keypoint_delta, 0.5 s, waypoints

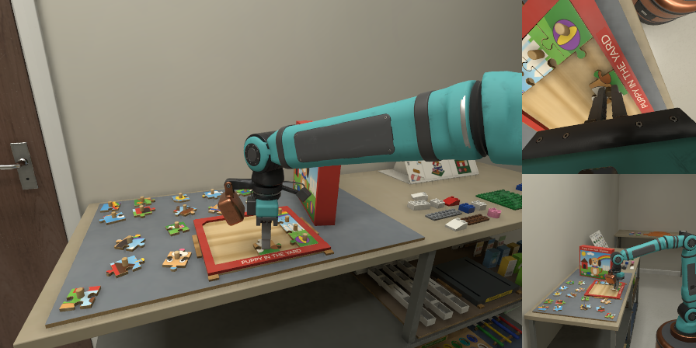R 16 364 583, 0 100 0, 0 0 -100, 10. Camera 400, 0 31 95, 100 -1 0

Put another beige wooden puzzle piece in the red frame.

R500500500501501518501501482
